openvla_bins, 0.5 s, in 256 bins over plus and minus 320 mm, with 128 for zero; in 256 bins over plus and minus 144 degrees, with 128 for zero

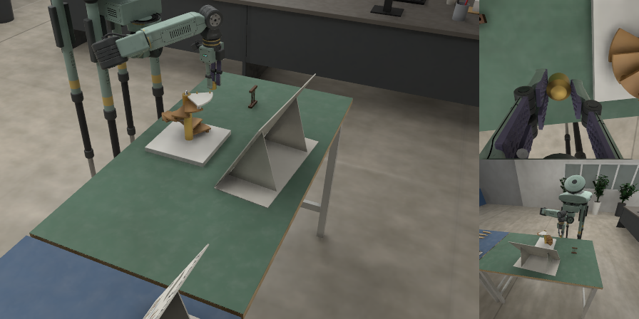R -101 -291 1749, -1 81 59, -52 50 -69, 27. Base. Camera 947, 1 -81 -58

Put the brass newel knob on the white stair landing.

105 126 77 128 128 128 34 128 128 128
